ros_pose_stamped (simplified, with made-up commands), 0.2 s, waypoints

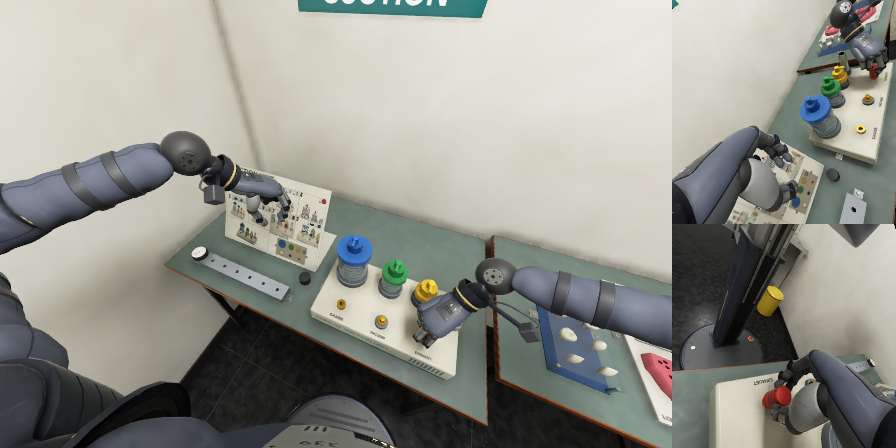R 346 -182 878, 0 0 -100, -57 82 -1, 19, tips 15 28 124, 24 61 125, 6 63 124, -10 43 56, -22 42 51. L 479 241 1082, 0 0 -100, -64 76 0, 26, tips 15 -26 124, 24 -67 125, 6 -67 126, -10 -40 66, -21 -39 60. Base. Camera 128 15 1473, 67 13 -73, 19 -98 0
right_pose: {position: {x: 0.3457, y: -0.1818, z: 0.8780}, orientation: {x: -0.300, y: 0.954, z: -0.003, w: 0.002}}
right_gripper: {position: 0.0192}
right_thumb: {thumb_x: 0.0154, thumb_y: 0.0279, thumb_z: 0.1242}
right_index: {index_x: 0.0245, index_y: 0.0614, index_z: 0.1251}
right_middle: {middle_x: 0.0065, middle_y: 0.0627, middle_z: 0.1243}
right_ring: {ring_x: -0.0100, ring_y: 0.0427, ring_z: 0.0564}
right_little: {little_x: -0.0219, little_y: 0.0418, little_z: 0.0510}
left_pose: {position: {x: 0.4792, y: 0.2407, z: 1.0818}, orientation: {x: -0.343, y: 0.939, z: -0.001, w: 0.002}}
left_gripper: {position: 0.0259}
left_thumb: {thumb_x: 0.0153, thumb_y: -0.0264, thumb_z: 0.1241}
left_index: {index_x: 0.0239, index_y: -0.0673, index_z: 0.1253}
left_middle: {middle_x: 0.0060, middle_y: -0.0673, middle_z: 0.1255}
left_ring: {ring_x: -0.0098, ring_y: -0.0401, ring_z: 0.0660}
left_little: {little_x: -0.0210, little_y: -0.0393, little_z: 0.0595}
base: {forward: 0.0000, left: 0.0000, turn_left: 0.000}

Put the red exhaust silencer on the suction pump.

right_pose: {position: {x: 0.3450, y: -0.1818, z: 0.8756}, orientation: {x: -0.090, y: 0.996, z: -0.002, w: 0.001}}
right_gripper: {position: 0.0048}
right_thumb: {thumb_x: 0.0199, thumb_y: 0.0602, thumb_z: 0.1117}
right_index: {index_x: 0.0215, index_y: 0.0446, index_z: 0.1193}
right_middle: {middle_x: 0.0058, middle_y: 0.0496, middle_z: 0.1180}
right_ring: {ring_x: -0.0106, ring_y: 0.0424, ring_z: 0.0559}
right_little: {little_x: -0.0213, little_y: 0.0410, little_z: 0.0519}
left_pose: {position: {x: 0.4795, y: 0.2400, z: 1.0815}, orientation: {x: -0.344, y: 0.939, z: 0.000, w: 0.002}}
left_gripper: {position: 0.0260}
left_thumb: {thumb_x: 0.0153, thumb_y: -0.0258, thumb_z: 0.1246}
left_index: {index_x: 0.0238, index_y: -0.0669, index_z: 0.1253}
left_middle: {middle_x: 0.0059, middle_y: -0.0673, middle_z: 0.1255}
left_ring: {ring_x: -0.0099, ring_y: -0.0400, ring_z: 0.0659}
left_little: {little_x: -0.0215, little_y: -0.0393, little_z: 0.0590}
base: {forward: -0.0001, left: 0.0000, turn_left: 0.000}
